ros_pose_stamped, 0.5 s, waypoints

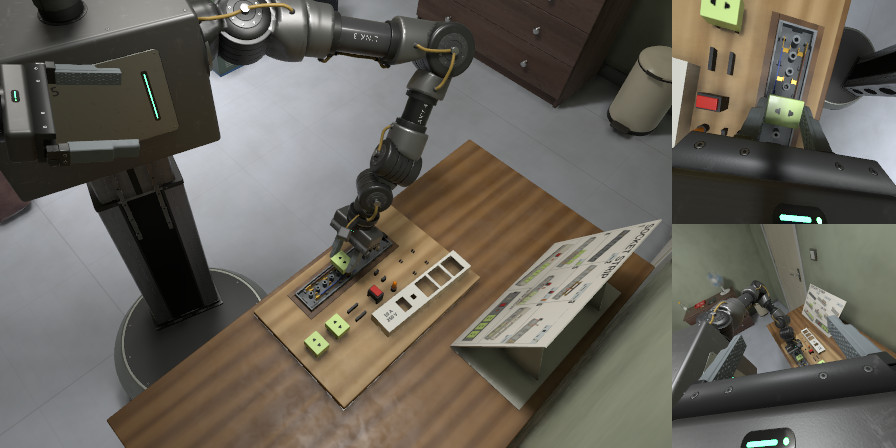R 310 23 692, 7 95 -29, 99 -10 -8, 110. L 290 368 80, 10 -36 -93, -96 -29 1, 43. Camera 862 21 1157, -51 29 -81, 45 89 3
right_pose: {position: {x: 0.3104, y: 0.0227, z: 0.6918}, orientation: {x: -0.611, y: -0.522, z: -0.418, w: 0.424}}
right_gripper: {position: 0.1100}
left_pose: {position: {x: 0.2903, y: 0.3677, z: 0.0798}, orientation: {x: 0.788, y: -0.584, z: 0.153, w: 0.117}}
left_gripper: {position: 0.0428}

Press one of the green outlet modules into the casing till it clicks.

right_pose: {position: {x: 0.3103, y: 0.0227, z: 0.6919}, orientation: {x: -0.611, y: -0.522, z: -0.418, w: 0.424}}
left_pose: {position: {x: 0.2905, y: 0.3678, z: 0.0708}, orientation: {x: 0.789, y: -0.584, z: 0.153, w: 0.116}}
left_gripper: {position: 0.0331}
